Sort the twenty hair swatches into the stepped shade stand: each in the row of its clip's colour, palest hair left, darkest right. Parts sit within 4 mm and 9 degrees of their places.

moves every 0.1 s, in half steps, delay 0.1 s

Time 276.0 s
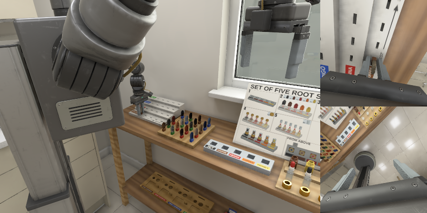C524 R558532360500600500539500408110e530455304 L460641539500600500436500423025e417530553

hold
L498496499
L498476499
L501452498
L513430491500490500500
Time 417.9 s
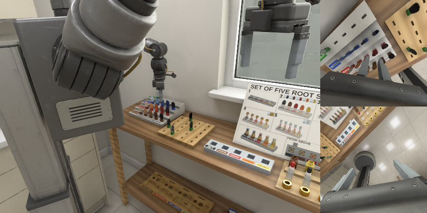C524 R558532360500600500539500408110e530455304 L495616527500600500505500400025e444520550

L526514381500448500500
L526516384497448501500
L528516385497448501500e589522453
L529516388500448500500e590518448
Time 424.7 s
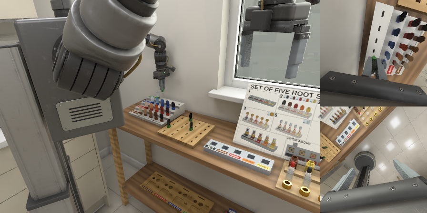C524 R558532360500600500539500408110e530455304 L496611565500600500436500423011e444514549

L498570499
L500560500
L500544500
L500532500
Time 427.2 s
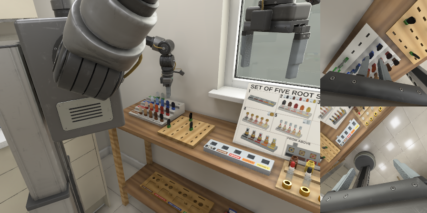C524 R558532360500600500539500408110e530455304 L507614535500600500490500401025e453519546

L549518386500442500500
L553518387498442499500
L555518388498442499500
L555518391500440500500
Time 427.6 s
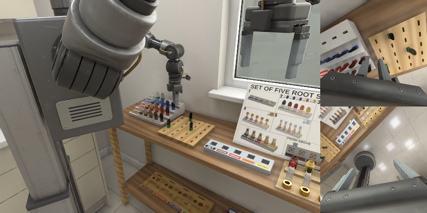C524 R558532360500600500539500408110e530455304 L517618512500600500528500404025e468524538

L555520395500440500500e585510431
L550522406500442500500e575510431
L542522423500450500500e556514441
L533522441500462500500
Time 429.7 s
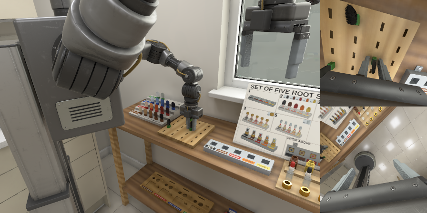C524 R558532360500600500539500408110e530455304 L533640481500600500577500436025e491542514

L502498501500500500475
hold
L500500500
hold
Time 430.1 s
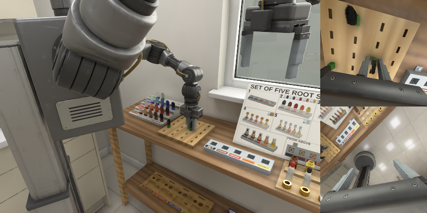C524 R558532360500600500539500408110e530455304 L533640482500600500577500436017e491541514

hold
hold
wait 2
L500478500
L499452502500502500500
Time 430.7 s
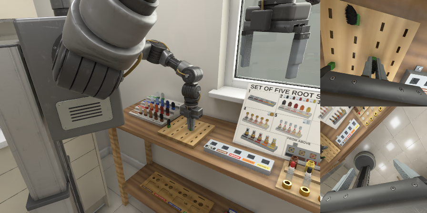C524 R558532360500600500539500408110e530455304 L533640481500600500577500436011e491541514

L497424508500512500500
L488416519502524501500
L475422546500540500500e476432544
L464440572500550500500
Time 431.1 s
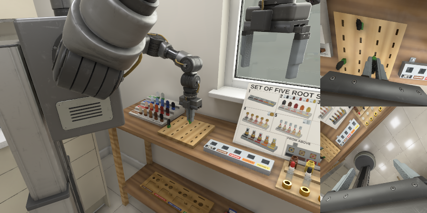C524 R558532360500600500539500408110e530455304 L532626484500600500570500428011e490533518

L454456594499558502500
L453468600499558502500
L453472603500558500500
L454474601500558500500
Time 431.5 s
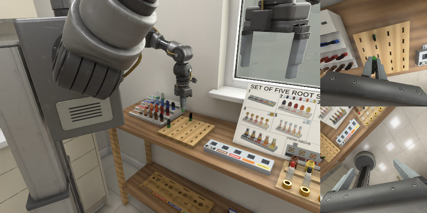C524 R558532360500600500539500408110e530455304 L522617505500600500533500406011e476521533

L459474602500558500500
L460474603502558501500
L462474604502558501500
L464474605500558500500e444466528
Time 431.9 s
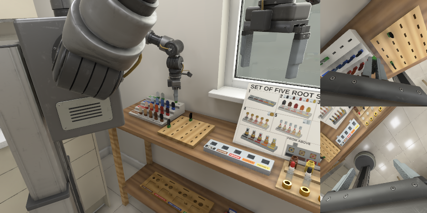C524 R558532360500600500539500408110e530455304 L515612522500600500499500400011e466517540

L464478608500558500500
L468480606500558500500
L471490598502558501500
L474496590502556501500
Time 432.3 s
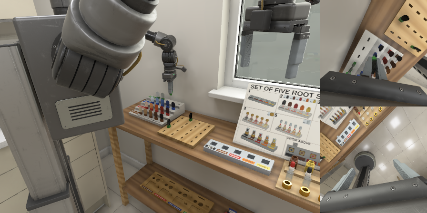C524 R558532360500600500539500408110e530455304 L509608543500600500460500408011e455512545

L478508571502544501500
L487512554500530500500
L493516533501516498500e493518503
L495514518e493522503
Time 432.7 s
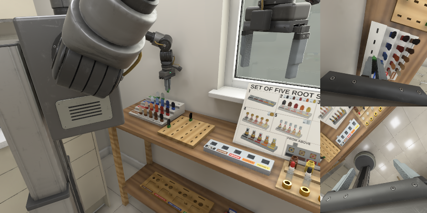C524 R558532360500600500539500408110e530455304 L505610557500600500436500423011e452512547

L496510507
L499504502500500500500
hold
hold
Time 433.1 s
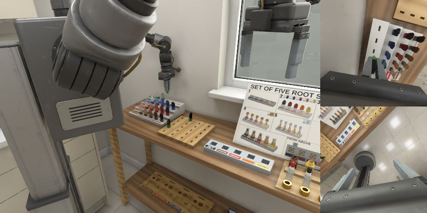C524 R558532360500600500539500408110e530455304 L505611558500600500436500423011e451514547

hold
hold
hold
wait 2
L500528500
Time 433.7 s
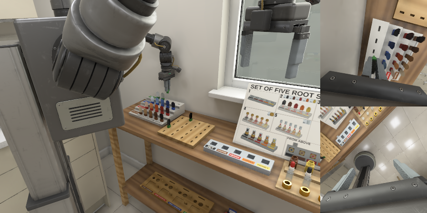C524 R558532360500600500539500408110e530455304 L505611558500600500436500423011e451514547

L500558500
L498570499
L502560501
L502544501
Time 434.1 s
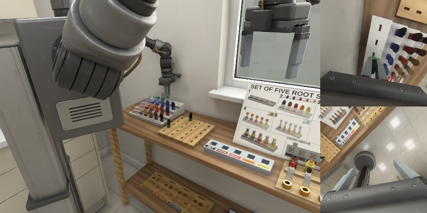C524 R558532360500600500539500408110e530455304 L505622558500600500436500423011e453519546

L498532499
L498522499
L498518499
hold
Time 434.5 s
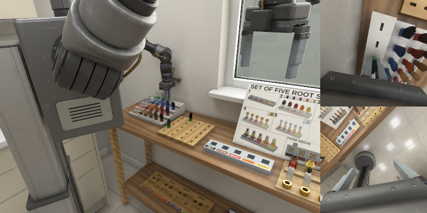C524 R558532360500600500539500408110e530455304 L505628558500600500436500423011e455524546

L502504501
hold
hold
hold
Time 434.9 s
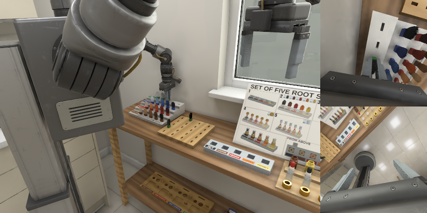C524 R558532360500600500539500408110e530455304 L505629558500600500436500423011e455525545

L498500499500500500514
hold
L500500500
hold
L500488500
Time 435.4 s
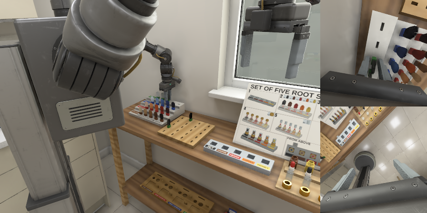C524 R558532360500600500539500408110e530455304 L505629558500600500436500423025e455525545

L500466500
L499438497500494500500
L500416493500482500500
L497418475500468500500
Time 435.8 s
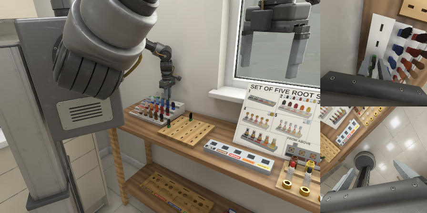C524 R558532360500600500539500408110e530455304 L505623558500600500437500423025e453521546

L494444446500454500500
L492474424499446502500
L494498413499442502500
L495510411499442502500
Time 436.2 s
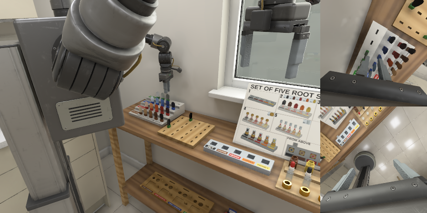C524 R558532360500600500539500408110e530455304 L504611549500600501461501408025e449516548

L494518409500442500500e512512496
L495518411498442499500
L496520410498442499500
L498520411500442500500
